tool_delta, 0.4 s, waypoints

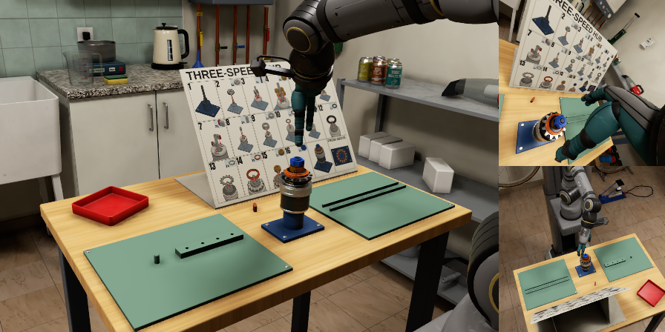R 99 233 783, 0 100 0, 22 0 98, 81, tips 12 -11 103, 20 89 104, 6 89 105. Base. Camera 422, 1 36 93, 100 -3 0

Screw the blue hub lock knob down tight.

R495496483500500462500t500500500i500500500m500500500 B500500500
